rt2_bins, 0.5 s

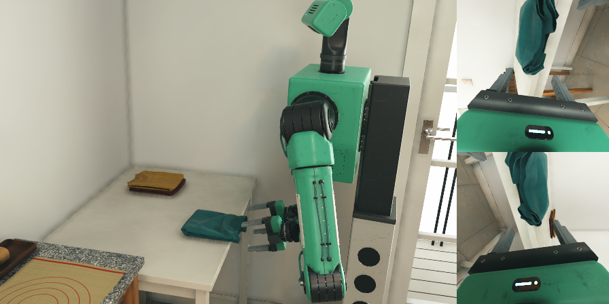R 292 -95 798, 95 11 -28, 27 3 96, 84. L 274 34 800, 95 11 -28, -27 -3 -96, 84. Base. Camera -110 1391 1586, 31 -90 -32, -94 -33 3

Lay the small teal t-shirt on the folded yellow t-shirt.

0 132 129 121 129 122 128 60 132 128 122 128 121 128 60 128 128 128
